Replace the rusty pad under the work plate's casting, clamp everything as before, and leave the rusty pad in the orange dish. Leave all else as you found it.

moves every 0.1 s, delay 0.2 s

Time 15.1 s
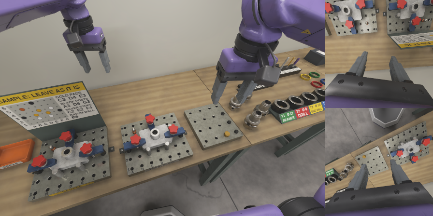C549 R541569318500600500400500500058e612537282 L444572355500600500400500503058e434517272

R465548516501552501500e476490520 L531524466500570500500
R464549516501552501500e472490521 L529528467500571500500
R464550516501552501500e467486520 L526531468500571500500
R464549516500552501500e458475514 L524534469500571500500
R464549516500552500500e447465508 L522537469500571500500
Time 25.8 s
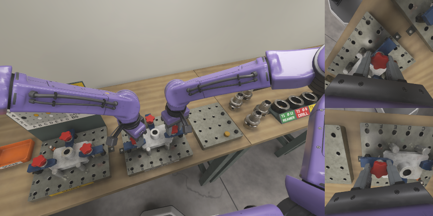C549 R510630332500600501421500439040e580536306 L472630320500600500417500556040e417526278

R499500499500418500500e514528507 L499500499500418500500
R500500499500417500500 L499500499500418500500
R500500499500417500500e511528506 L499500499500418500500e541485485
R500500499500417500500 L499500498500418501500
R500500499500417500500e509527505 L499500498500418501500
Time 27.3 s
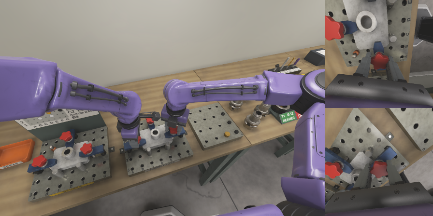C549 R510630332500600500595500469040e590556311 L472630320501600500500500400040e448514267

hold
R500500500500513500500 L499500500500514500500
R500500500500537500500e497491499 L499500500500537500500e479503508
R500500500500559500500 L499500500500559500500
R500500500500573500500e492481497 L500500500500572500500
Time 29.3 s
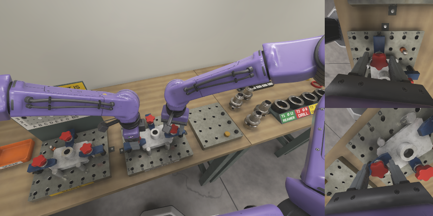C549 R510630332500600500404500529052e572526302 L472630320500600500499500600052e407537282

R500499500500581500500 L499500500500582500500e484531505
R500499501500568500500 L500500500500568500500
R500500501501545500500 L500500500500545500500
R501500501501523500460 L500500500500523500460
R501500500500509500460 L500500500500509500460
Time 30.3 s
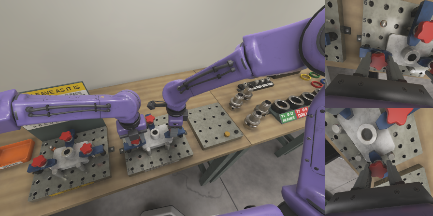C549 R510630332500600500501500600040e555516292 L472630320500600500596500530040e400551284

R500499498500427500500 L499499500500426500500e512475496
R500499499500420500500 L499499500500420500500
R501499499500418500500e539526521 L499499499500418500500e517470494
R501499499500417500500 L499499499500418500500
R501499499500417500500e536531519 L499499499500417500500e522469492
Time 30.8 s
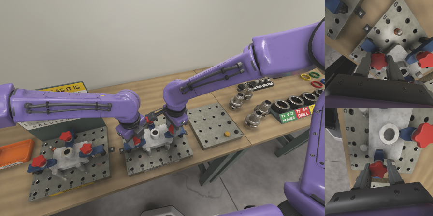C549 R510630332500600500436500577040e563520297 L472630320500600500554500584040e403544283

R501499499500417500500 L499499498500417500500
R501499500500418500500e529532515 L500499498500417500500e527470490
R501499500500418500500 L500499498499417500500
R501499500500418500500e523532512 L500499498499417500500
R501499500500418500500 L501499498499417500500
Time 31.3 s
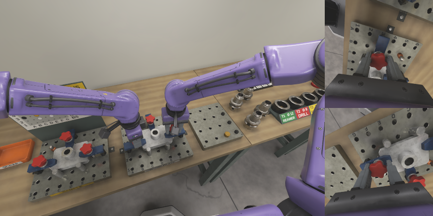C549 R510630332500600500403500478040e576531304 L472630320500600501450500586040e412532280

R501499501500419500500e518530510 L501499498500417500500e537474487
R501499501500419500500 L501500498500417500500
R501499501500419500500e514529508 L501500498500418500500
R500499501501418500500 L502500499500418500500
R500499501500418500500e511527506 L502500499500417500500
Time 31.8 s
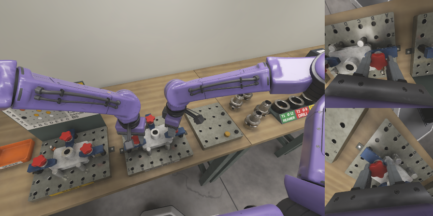C549 R510630332500600500476500403040e584542308 L472630320500600500400500494040e425521275

R500499501500418500500 L502500499500417500500
R500499501500418500500 L502500500500417500500
R500499501500431500500e506520503 L502500500500430500500e534494487
R499500501500455500500 L501500500500454500500
L501500501500476500500
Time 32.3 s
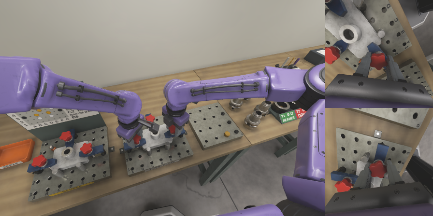C549 R510630332500600500576500434040e589552311 L472630320500600500460500408040e442515269

hold
hold
L501500501
hold
R499500500500500500512 L501500501500499500512
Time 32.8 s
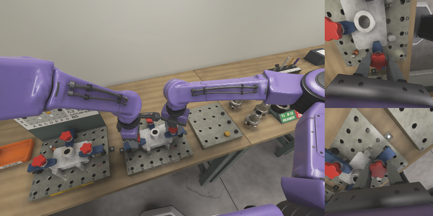C549 R510629332500600500595500469040e589556311 L472629320500600500499500400040e447514268

hold
hold
hold
R500499500500513500500 L500499499500513500500
R500499500500537500500 L500499499500537500500
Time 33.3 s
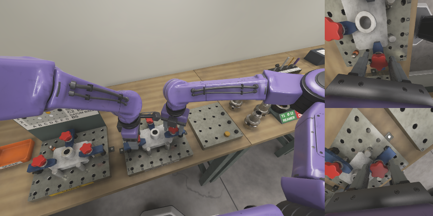C549 R510629332500600500595500469052e589555311 L472629320500600500500500400052e447514267

R500500500500559500500e496483497 L500500500500559500500
R500500500500573500500 L500500500500573500500
R499500499500578500500e493479496 L499500500500578500500e458511515
R500499500500580500500 L500499500500580499500
R500499500500581500500e490476494 L500499500500581499500
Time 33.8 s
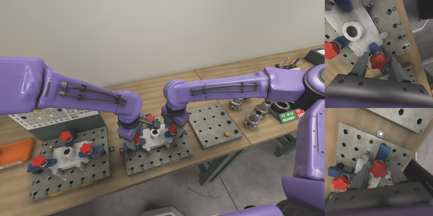C549 R510629332500600500569500428052e588551311 L472629320500600500452499412052e440515270

R500499500500582500500 L500500501500581500500
R500500500500582500500e487474493 L500500501501581500500
R500500500500582500500 L500500501501581500500e462525514
R500500500500582500500 L500499500500581500500
R500500500500582500500e481472489 L499500500500581500500e465530512
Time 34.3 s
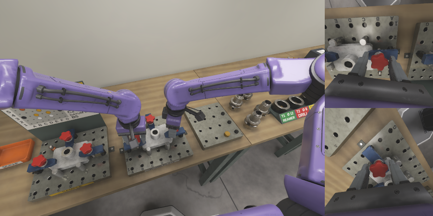C549 R510629332500600500468500405052e584541308 L472629320500600500400500502052e424521276

R500499500500582500500 L499500500500581500500
R500499500500581500500e477471486 L499500501500581500500e470532510
R500499500500581500500 L500500501500581500500
R500499500500581500500e472472484 L500499501500581500500e476532508
R500499501500582500500 L500500500500581500500
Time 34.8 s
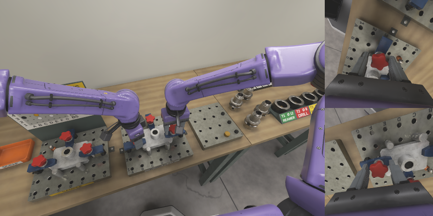C549 R510629332500600500401500486052e576530304 L472629320500600500457500590052e411533280

R501499501500582500500e468475481 L499500500501581500500e480531506
R501499500500582500500 L500500500501582500500
R500500500500582500500e464479479 L500500500500582500500e484530505
R500500500500568500500 L500500500500568500500
R500500501500545500500 L500500500500545500500
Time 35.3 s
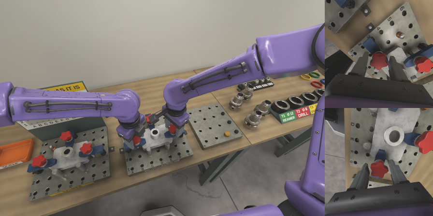C549 R510629332500600500443500582052e564520297 L472629320500600500560500580052e403545283

R500499501500522500460 L500500500500523500460
R501500501501509500460 L500500500500509500460
R501499501501502500460 L501500500500503500460
L501500500500500500490
R501499501501486500500 L501500500500487500490
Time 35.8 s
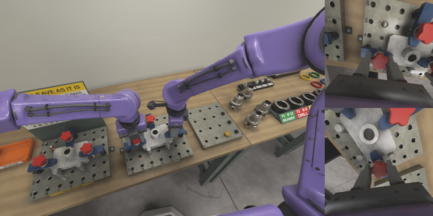C549 R510629332500600500500500600041e555516293 L472629320500600500595500531040e400551284

R501499501501463500500e519508510 L501500500500463500490e505488498
R501499501501441500500 L501500500500441500500
R500499501501427500500e536519520 L501499500500427500500e511475496
R500499501500421501500 L501499500500421500500
R500499501500419501500 L501500500500419500500e516471494
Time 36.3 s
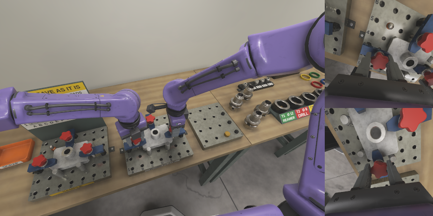C549 R510629332500600500472500596040e559517295 L472629320500600500583500556040e401548284

R500499501500419501500 L501500500500419500500
R500499501500419501500e533530518 L501500500500419500500e521470492
R499499501500419501500 L500500501500418500500
R499499501500419501500e528532515 L500500500500418500500e526470490
R499499500500418500500 L500500500500418500500
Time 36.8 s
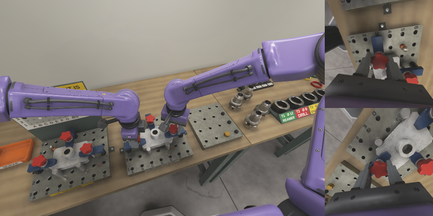C549 R510629332501600500402500521040e572526302 L472629320500600500491500600040e408536282

R499499500499418500500e523532512 L500500500500418500500e531472489
R499499500499418500500 L500500500500418500500
R499499500499419500500e518531510 L500500500500418500500e536474487
R499500499500419500500 L499500500500418500500
R499500499500419500500e514529508 L499500500500418500500e539479486
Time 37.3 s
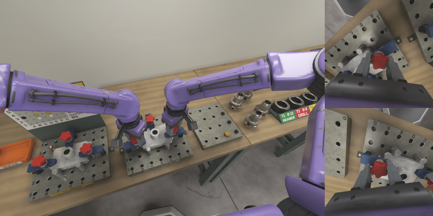C549 R510629332500600500437501422040e582538307 L472629320500600500407500537040e419525277

R499500499500418500500 L499500499500418500500
R500500499500418500500e511528506 L499500499500419500500
R500500499500418500500 L499500499500419500500
R500500499500418500500e508525504 L500500499500419501500e542490485
R501500499500432500500 L500500499500431501500
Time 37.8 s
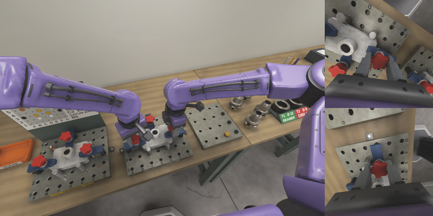C549 R510629332500600500540500409040e587549310 L472629320501600500425500433040e434516271

R501500499500455500500 L500500499500455501500
hold
hold
hold
hold
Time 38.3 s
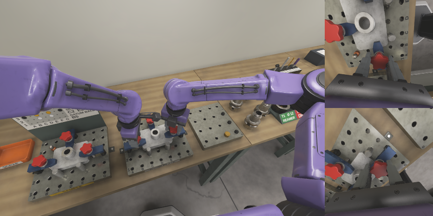C549 R510629332499600500594501466040e590555311 L472629320500600500497500400040e446514267

hold
R501500499500500499512 L500500499500500500512
hold
hold
hold
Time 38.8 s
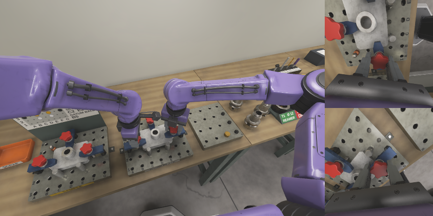C549 R510629332500600500595500469053e590556311 L472629320500600500499500400051e447514267

R500500500500513500500 L500500500500513501500
R500500500500537500500e498493499 L500500500500536501500
R500500500500559500500 L500500499500558500500
R499500499500573500500 L500500500500572500500e462509514
R499499500500578500500 L499500500500578500500
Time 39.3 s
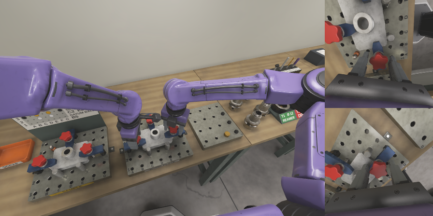C549 R510629332500600500591500458052e589554311 L472629320500600500487500401052e445514268

R499499500500580500500e492476495 L499500500500580500500
R500499500500581500500 L500499500500581500500
R501500500500582500500e489475493 L500499500500581500500e458521515
R501500500500582500500 L500500501500581500500
R500500500500582500500e486474491 L500500501500581500500e460528514
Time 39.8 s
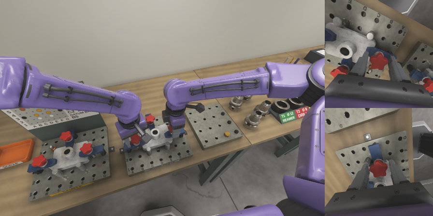C549 R510629332500600500511500401052e586546309 L472629320500600500409500459052e430518273

R500499500500582500500 L500500501500581500500
R500500500500582500500e482473490 L500500501500581500500
R500500500500582500500 L500500500501581500500
R500500500500581500500e477472487 L499500500501582500500e471531510
R500499500500581500500 L499500500500582500500
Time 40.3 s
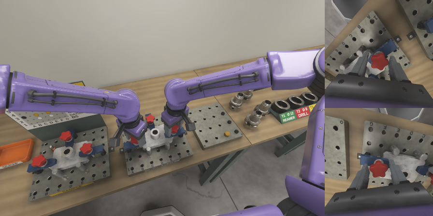C549 R510629332500600500416500445052e580535306 L472629320500600500422500563052e415528279

R500499500500581500500e473472484 L499500500500581500500e476533509
R500499501500582500500 L500500500500581500500
R500500501500582500500e468475482 L500500500500581500500e481532507
R500500501500582500500 L500500500500581500500
R500500500500581500500e465479479 L500500500500581500500e485531505
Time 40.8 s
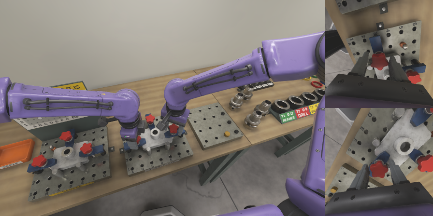C549 R510629332500600500413500549052e570524300 L472629320500600500521500598052e405540282

R501499501501568500500 L500500500500568500500
R501499500501545500500 L500500500500545500500
R501499501501523500460 L500500501500523500460
R500500500500509500460 L500500500500509500460
R500500500500503500460 L500500500500503500460
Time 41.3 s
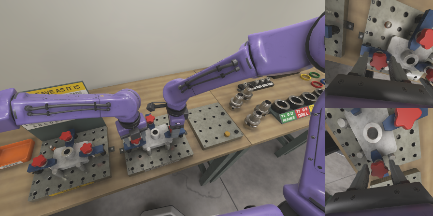C549 R510629332500600500493500600052e557516293 L472629320500600500593500538052e400550284

R500500499500500500490 L499500500501501500490
R500500499499486500490 L499500500501487500490
R500500499499463500490e520509512 L499499500500463500490e505487498
R500500499500441500500 L499499500500441500500
R500500499500427500500e537521521 L499499500500426500500e511474496
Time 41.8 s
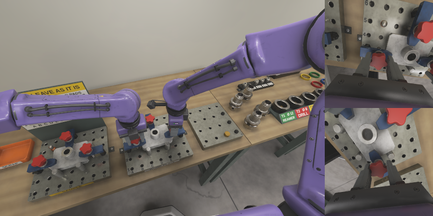C549 R510629332500600500498500600041e556515292 L472629320500600500595500532040e400551284

R500500499500421500500 L499499500500420500500
R500500499500419500500e538528521 L499499500500418500500e516471494
R501500499500418500500 L499499499500417500500
R501500499500418500500e533531519 L499499499500417500500e521469492
R501500499500417499500 L499499499500417500500
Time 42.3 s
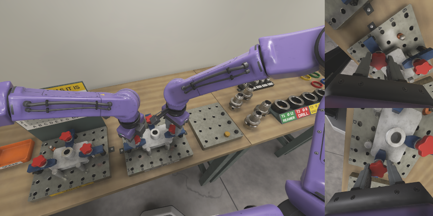C549 R510629332500600500421500561041e568522299 L472629320500600500534500594040e404542282

R501500499500417500500e527532516 L499500499500417500500e526469490
R501500500500417500500 L500500498500417500500
R501500500500418500500e522532512 L500500498500417500500e531471488
R501500500501418500500 L500500498500417500500
R501500500501418500500e517531510 L500500498500417500500
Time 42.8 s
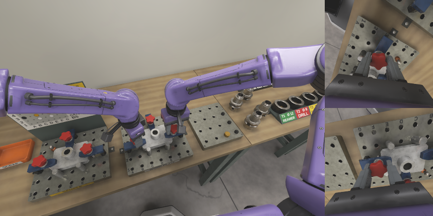C549 R510629332500600500410500457041e579534305 L472629320500600500432500573040e413530279

R501500501501418500500 L501500498500417500500
R501500501501419500500e513529508 L501500498499417500500e540478485
R501500501501419500500 L501500498500417500500
R500500501501418500500e511527506 L501500499500417500500e541485485
R500500501501418500500 L501500499500417500500
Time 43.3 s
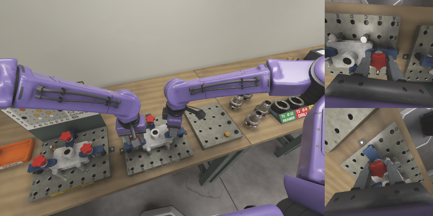C549 R510629332500600500498500400041e586545309 L472629320500600500404500473040e428519274

R500500501500418501500e509525504 L502500499500417500500
R500500501500432501500 L502500500500430500500
R500500501500455501500 L502500500500454500500
L501500500500476500500
hold
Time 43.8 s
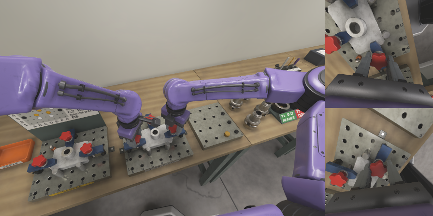C549 R510629332500600500587499450041e589554311 L472629320500600500479500402040e443514268

hold
hold
hold
R499500500500500501512 L501500500500499500511
hold
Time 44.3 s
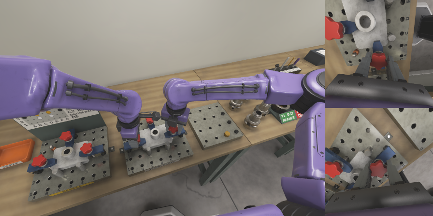C549 R510628332500600500595500469041e590555311 L472629320500600500499500400040e446513267

L501500500500500500500
R500500500
R500500500500513500500 L500500500500513500500
R500500500500536500500e497492499 L500500500500536500500
R500500500500558500500 L500500500500559500500
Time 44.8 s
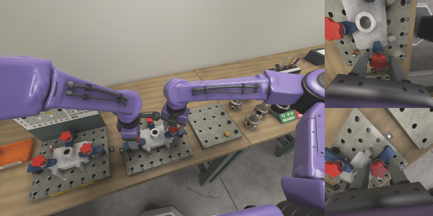C549 R510629332500600500595500469053e590556311 L472629320500600500499500400051e446513267

R500501500500573500500e494481497 L499500500500573500500e460509515
R500500500500579500500 L499500500500578500500
R500500500500581500500e490477496 L499500500500580500500
R500500500500581500500 L500500501500581500500
R500500500500581500500e488475494 L500499501500581500500e458522515
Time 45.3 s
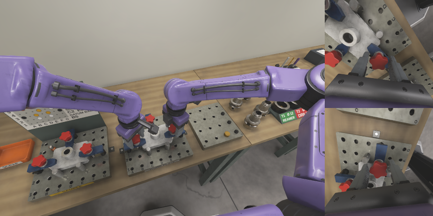C549 R510629332500600500552500415053e588550310 L472629320500600500434500425051e436516271

R500500500499581500500 L500499501500581500500
R500499500499582500500e485474492 L500499501500581500500e460528514
R500499500499582500500 L499500500500581500500
R500499500500582500500e482472490 L499500500500581500500
R500500500500582500500 L500500500500581500500
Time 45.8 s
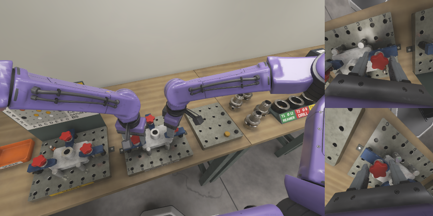C549 R510629332500600500448500415053e583540308 L472629320500600500403500524051e420524277

R500500500500581500500e477472488 L500500500500581500500e472532510
R500500500500581500500 L500500500500581500500
R500500500500581500500e472472484 L500500501500581500500
R500500501500582500500 L499500501500581500500
R500500500500582500500e468475482 L500500500500581500500e481532506
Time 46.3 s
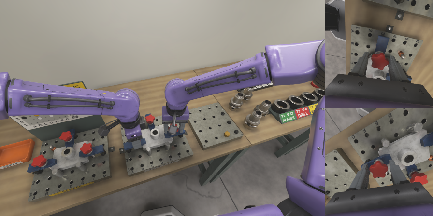C549 R510629332500600500400500508053e575529303 L472629320500600500477500597051e408536281

R501499501500582500500 L500500500500582500500
R501499500500581500500 L500500500500582500500
R500499501500568500500 L500500500500568499500e488525503
R500500501500545500500 L500500500500545499500
R500500501500523500460 L500500500500523500460
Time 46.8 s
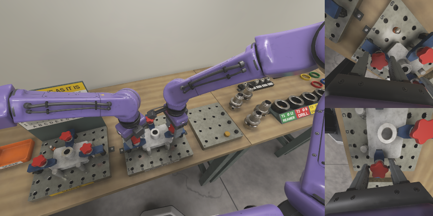C549 R510629332500600500462500592053e562518296 L472629320500600500576501565051e401547284

R500500500500509500460 L500500500501509500460
R501500501501503500460 L501500500501503500460
hold
R501500501500487500500 L501500500500487500500
R501500501500465500500 L501500500500465500500e505488499
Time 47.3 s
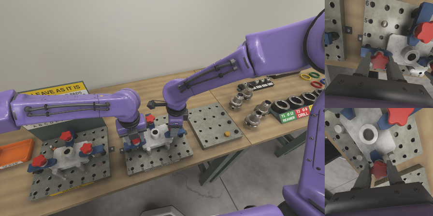C549 R510629332500600500501500600041e556516293 L472629320500600500595500530041e399551284

R501500501501443500500 L501500500500444500500
R501500501500430500500e533517518 L501500500500431500500e510476496
R501500501500425500500 L501500500500425500500
R500500501500423500500e536525519 L500500500500423500500e515473494
R500500501500423501500 L500500500500422500500
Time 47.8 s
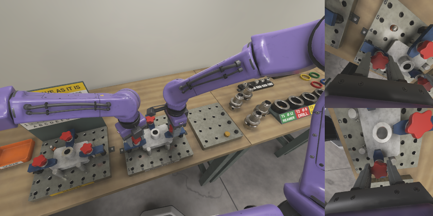C549 R510629332500600500455500589041e562518296 L472629320500600500572500570041e402547284

R500500501500422501500e532528518 L500500500500422500500e519472493
R500500501500422501500e530529516 L500500500500422500500
R500500501500422501500 L500500500500422500500
R499500501500423501500e525530514 L500500500500422500500e526472491
R499500501500423500500 L500501500500422500500
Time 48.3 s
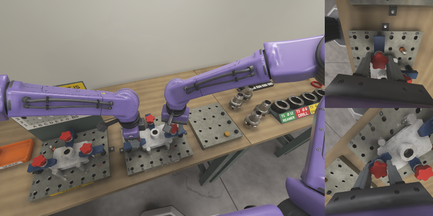C549 R510629332500600500400500506041e574528303 L472629320500600500476500597041e408536281

R499500500500423500500e520530511 L500501500500422500500
R499500500500422500500 L500501500500422500500
R499500500500422500500e516529509 L500501499500422500500e535476488
R499500500500422500500 L500501499500422500500
R499501499500422500500e513527507 L500501499500423500500
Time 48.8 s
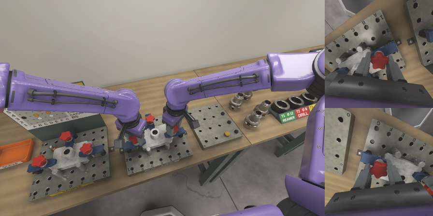C549 R510629332500600500444500417041e583539307 L472628320500600500404500528041e419524277

R499501499500422500500 L500501499500423500500
R500501499500422500500e509527506 L500501499500423500500
R500501499500423500500 L500501499500422500500
R500501499500435500500 L500501499500435500500e532492489
R500501499500457500500 L500501499500457500500
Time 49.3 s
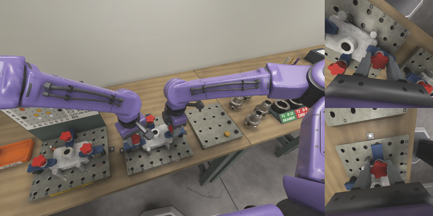C549 R510629332500600500544500410041e587549310 L472628320500600500428500431041e434516271

hold
hold
hold
hold
hold
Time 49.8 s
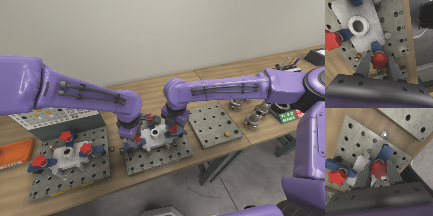C549 R510629332500600500586501449041e589554311 L472628320500600500478500402041e442514269

R501501499500500500517 L501501499500500500517
hold
hold
hold
R499499500500512500500 L500500500500493500500
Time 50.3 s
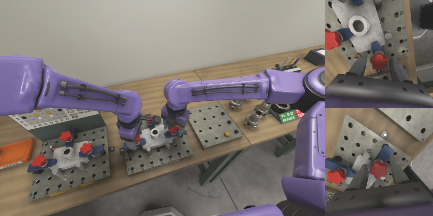C549 R510629332500600500587501450058e589554311 L472629320500600500479500402058e443514268

R499499500499531500500e497492499 L500500500500479500500
R500500500499549500500 L500500500500466500500
R500500500499560500500e493484498 L500500500500457500500
R504502501499554501500 L496502498500461498500
R510506503498537505500 L489506496501474494500
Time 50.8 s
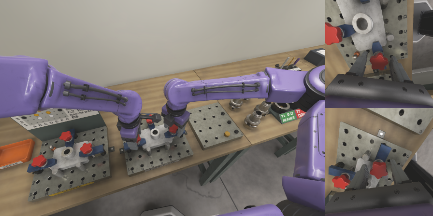C549 R510629332500600500572500430058e589552310 L472629320500600500496500400058e445514268

R516510505497519508500 L484510495502487491500
R519513506496507510500 L482512495503495490500
R518515505496502510500 L483514495503498490500
R515516505497500509500 L485515495503500491500
R511513503498500507500 L488514496503500492500
